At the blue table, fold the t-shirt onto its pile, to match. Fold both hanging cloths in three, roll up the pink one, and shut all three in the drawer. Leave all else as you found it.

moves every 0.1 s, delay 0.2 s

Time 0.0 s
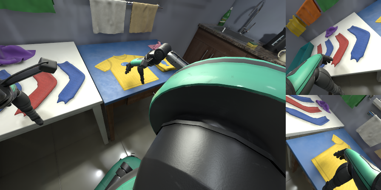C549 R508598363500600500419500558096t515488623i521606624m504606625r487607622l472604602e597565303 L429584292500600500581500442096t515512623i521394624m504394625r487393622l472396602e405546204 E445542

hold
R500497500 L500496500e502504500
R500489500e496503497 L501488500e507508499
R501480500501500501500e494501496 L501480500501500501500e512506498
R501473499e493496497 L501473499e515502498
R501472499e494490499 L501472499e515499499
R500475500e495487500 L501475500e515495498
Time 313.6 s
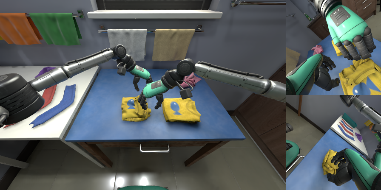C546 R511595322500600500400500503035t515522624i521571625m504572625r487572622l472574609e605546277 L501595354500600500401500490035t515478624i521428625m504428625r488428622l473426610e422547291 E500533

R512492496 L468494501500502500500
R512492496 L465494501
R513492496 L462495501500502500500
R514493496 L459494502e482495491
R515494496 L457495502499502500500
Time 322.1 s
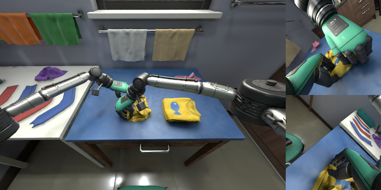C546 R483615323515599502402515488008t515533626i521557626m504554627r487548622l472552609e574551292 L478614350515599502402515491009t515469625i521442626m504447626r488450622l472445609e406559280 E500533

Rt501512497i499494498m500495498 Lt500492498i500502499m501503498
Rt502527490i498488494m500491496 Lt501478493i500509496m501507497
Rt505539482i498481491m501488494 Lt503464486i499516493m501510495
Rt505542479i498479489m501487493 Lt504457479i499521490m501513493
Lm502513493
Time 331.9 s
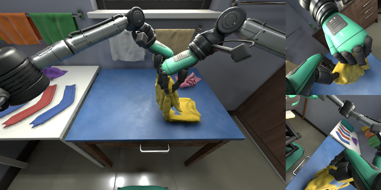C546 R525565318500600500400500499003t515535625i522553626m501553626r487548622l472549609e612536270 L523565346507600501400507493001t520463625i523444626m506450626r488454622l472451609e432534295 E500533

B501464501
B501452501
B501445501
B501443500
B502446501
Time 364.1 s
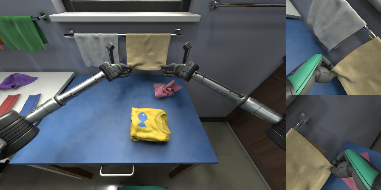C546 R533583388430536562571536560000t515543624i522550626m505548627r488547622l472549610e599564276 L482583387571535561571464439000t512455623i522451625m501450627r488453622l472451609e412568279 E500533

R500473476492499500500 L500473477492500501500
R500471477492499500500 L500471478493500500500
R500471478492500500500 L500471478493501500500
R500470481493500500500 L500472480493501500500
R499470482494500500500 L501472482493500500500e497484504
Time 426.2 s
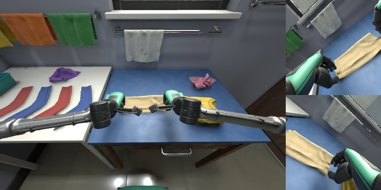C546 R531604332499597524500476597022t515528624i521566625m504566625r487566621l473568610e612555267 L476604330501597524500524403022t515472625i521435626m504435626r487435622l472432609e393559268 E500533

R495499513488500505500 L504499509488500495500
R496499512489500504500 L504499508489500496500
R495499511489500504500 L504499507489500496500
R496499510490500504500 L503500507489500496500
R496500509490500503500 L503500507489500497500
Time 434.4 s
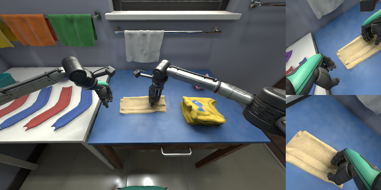C546 R514612344494591458500542591031t515524624i521570625m504570625r487571621l473572610e584555288 L460597332514595474500474404031t515476625i521431626m504430626r487430622l472428609e388550265 E500533

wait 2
R499500494
R499499489e505497499
R498499487
R498499488
R498500488
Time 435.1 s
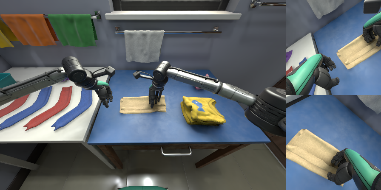C546 R514612341494591458500542591031t515524624i521570625m504570625r487571621l473572610e585555288 L460597332514595474500474404031t515476625i521431626m504430626r487430622l472428609e388550265 E500533

R498500488
R497499488
R496499489
R495498489
R496498490
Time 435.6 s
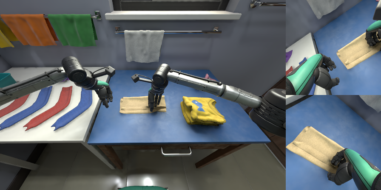C546 R513612335494591458500542591031t515524624i521570625m504570625r487571621l473572610e588555286 L460597332514595474500474404031t515476625i521431626m504430626r487430622l472428609e388550265 E500533

R497499494
hold
hold
hold
hold
R496499499500499499500 L491497500502500500500
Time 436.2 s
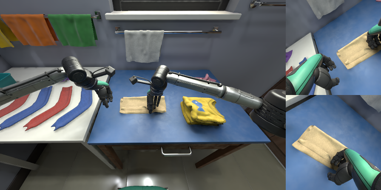C546 R511612332494591458500542591031t515524624i521570625m504570625r487571621l473572610e588555286 L460597332514595474500474404031t515476625i521431626m504430626r487430622l472428609e388550265 E500533

R492500499 L482494499503500499500
R489500499500499499500 L477493499503499499500
R489500500500500499500 L478493499503499499500
R490500500500500499500 L479494499503500499500
R489500500500499499500 L479494500502500499500
R489500499500499499500 L480494499502500499500
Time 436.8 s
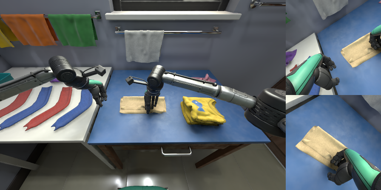C546 R508612332496591458500542591031t515524624i521570625m504570625r487571621l473572610e585555288 L452595332515596478501478403031t515476625i521431626m504430626r487430622l472428609e383548259 E500533

R489500499 L482494500502500499500
R489500500500500499500 L483494500502500499500
R489500500 L484495500502500499500
R489499500 L484495500
R488499499 L485495500501500499500
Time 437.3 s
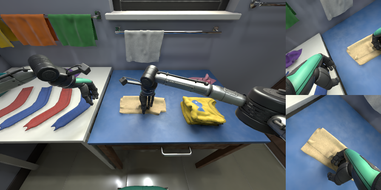C546 R502612332498591458499542591031t515524624i521570625m504570625r487571621l473572610e579556290 L442592332517597482500482402031t515476625i521431626m504430626r487430622l472428609e379546251 E500533

R488499499e491497504 L486495501
R488500499 L486496501501499499500
R488500499 L486496502502499499500
R488500498 L487496502502500499500
R488500498 L488496502501500499500
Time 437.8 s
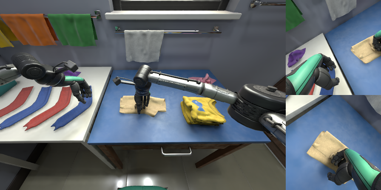C546 R497612332498591458500542591031t515524624i521570625m504570625r487571621l473572610e574555291 L435589332518597484500484401031t515476625i521431626m504430626r487430622l472428609e377543246 E500533

R487500498 L489496502
R487499498 L489497503500500499500
R488499499 L490497503501500499500
R492499499 L494498502
hold
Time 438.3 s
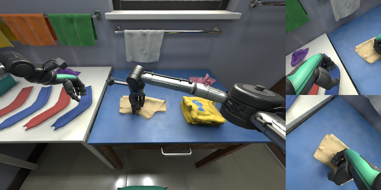C546 R490612331498591458500542591031t515524624i521570625m504570625r487571621l473572610e569555292 L428587334520597486500485401031t515476625i521431626m504430626r487430622l472428609e376542243 E500533

R500500500
hold
hold
hold
R500496500501500500500 L505500500499500501500
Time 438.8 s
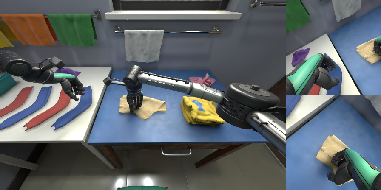C546 R488612331498591458500542591031t515524624i521570625m504570625r487571621l473572610e567555293 L427587334521597487500486401031t515476625i521431626m504430626r487430622l472428609e375542242 E500533

R501492501502500500500 L510500500
R501489502502500500500 L513501500498500502500
R502489501502500500500 L513502500
R501490500503500500500 L513502500498501502500
R502491500503500500500 L513502500
R503492499503500500500 L513502500498500501500
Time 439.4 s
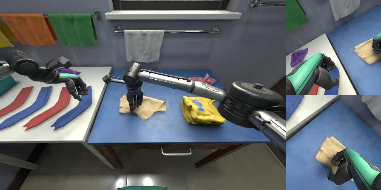C546 R488609332498592460500540592031t515524624i521570625m504570625r487571621l473572610e568554293 L430587334519597485501484401031t515476625i521431626m504430626r487430622l472428609e377543245 E500533

R506493499504500500500 L513503501498500501500e504500511
R508493498504500501500 L514503501
R511494497505500501500 L514504502499500501500
R515493496505500501500e519494496 L514505502498500501500
R517494495506500501500 L513505503498500501500
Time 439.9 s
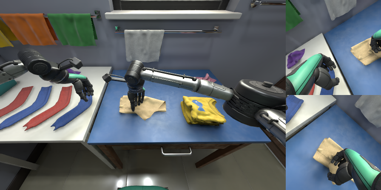C546 R491605331498594466500534594031t515524624i521570625m504570625r487571621l473572610e572552293 L438589335517597481500481402031t515476625i521431626m504430626r487430622l472428609e379544251 E500533

R520493495506501501500 L514505503498500501500
R522495494506501501500 L514506503
R525494494507500501500 L514506504499501501500
R527495493507500502500 L514507505498501501500
R529495492507500502500 L515507505
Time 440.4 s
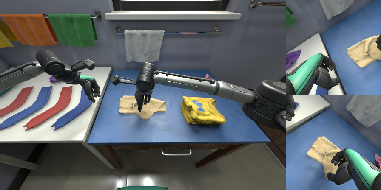C546 R499602329496597476500524597031t515524624i521570625m504570625r487571621l473572610e583551289 L445592336515596478501478402031t515476625i521431626m504430626r487430622l472428609e382546257 E500533

R531496491508501502500 L515507505499500501500
R533497491509500502500e536495477 L515507505499500501500
R532498491508500502500 L514507505498500500500
R521498494505500501500 L509505504
R508499497
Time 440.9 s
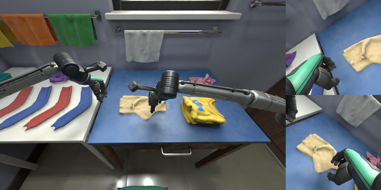C546 R514600326492599491500509600031t515524624i521570625m504570625r487571621l473572610e600550280 L452596339514596475500475403031t515476625i521431626m504430626r487430622l472428609e387549264 E500533

L500500500
hold
hold
R493504498501503499500t501502500m500499500r500498500l500498500
R485508497502505497500t501508498i500497499m500498499
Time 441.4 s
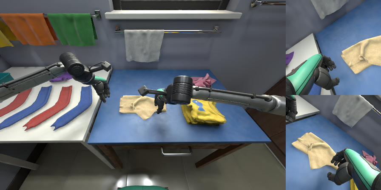C546 R520599324491599495499505600031t515524624i521570625m504570625r487571621l473572610e606549275 L455597339514596474500474403031t515476625i521431626m504430626r487430622l472428609e389550266 E500533

R480511496502505496500t500502500i500499500m500499500
R481511496501505496500t500507499i500496500m500498500
R484511496501505497500t501512497i500494499m500497499
R486511497502505497500t500497500i500500501m500499500
R487511497501504497500t500492502i500502501
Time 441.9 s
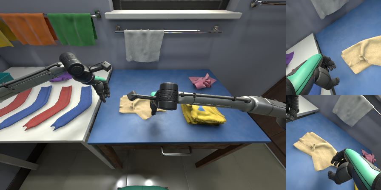C546 R514603323495600498506503600025t515528624i521568625m504569625r487569621l473571610e598552281 L455597339514596474500474403031t515476625i521431626m504430626r487430622l472428609e389550266 E500533

R489511497501503498500
R491510498501502499500
R494510498501501499500
R496510498e494502502
R497510499501500500500e496501501
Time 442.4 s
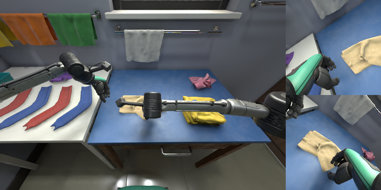C546 R507609322499600500513500599026t515526625i521567626m504567625r487569621l473570610e589556285 L455597339514596474500474403031t515476625i521431626m504430626r487430622l472428609e389550266 E500533

R498510500
R498511499
R499510499
R499508499
R499505499
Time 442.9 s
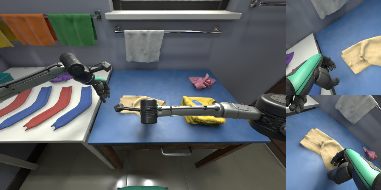C546 R506615322500600501513499599027t515526625i521567626m504567625r487569621l473570610e587558286 L454597339514596474500474403031t515476625i521431626m504430626r487430622l472428609e389550266 E500533

hold
R500503499
Rm500501501
Ri501501500
Rt500506500i500494500m500496500r500496500l500495500
Rm500495500
Rt500507500i500494500m500495500r500496500l500495500
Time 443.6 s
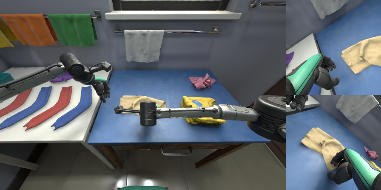C546 R505616322500600501513499599026t515526625i521567626m504567625r487568621l473570610e587559286 L454597340514596474500474403031t515476625i521431626m504430626r487430622l472428609e389550266 E500533

Rt501508499i500494499m500495500r500496500l500494500
R501503501t501508499i500494500m500495500r500496500l500494500
Rt501508499i500495500m500495500r500495500l500494500
Rt500507499i500495500m500495500r500495500l500494500
Rt500505500i500494500m500495500r500495500l500494500
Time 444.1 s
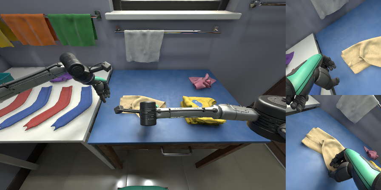C546 R505616322499600501513499599011t515532625i521557626m504559625r487561621l472561610e587559286 L454597340514596474500474403031t515476625i521431626m504430626r487430622l472428609e389550266 E500533

Rt500505500i500494500m500495500r500495500l500494500
Rt500504500i500494499m500495500r500495500l500494499
Rt500505500i500494498m500495500r500495500l500495499
Rt500506500m500495500r500495500
Rt500507499m500496500r500495500
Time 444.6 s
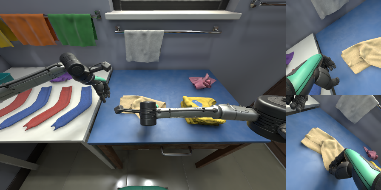C546 R505616322499600501513499599000t515539625i521550625m504551625r487553622l472551609e587559286 L454597340514596474500474403031t515476625i521431626m504430626r487430622l472428609e389550266 E500533

Rt500507499i500499500m500499500r500496500
Rt502517493i499492497m501496498
Rt504530486i498483493m501493496
Rt506538478i497478489m501490494
L500500500
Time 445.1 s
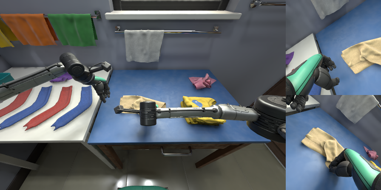C546 R505616322499600501513499599000t514543625i522550626m504548625r487548622l472549609e587559286 L454597340514596474500474403031t515476625i521431626m504430626r487430622l472428609e389550266 E500533

hold
hold
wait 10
R500498500 L501500500501500501500t500498500i500502500m500502500r500502500l500502500
R501493500 L502501499
R502489501500499500500 L504501499501500501500
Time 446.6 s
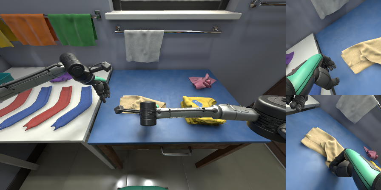C546 R505616322500600501513499599000t514547623i522550626m506547625r487547622l472549609e587559286 L454597339514596474500474403031t515476625i521431626m504430626r487430622l472428609e389550266 E500533

R502488501499498500500 L505502499502500501500
R502490501499498500500 L505502498502501502500
R503491502500498500500 L505502498502501502500
R506492504501496500500 L507502499502500502500
R508492507501495500500 L509503499502500502500
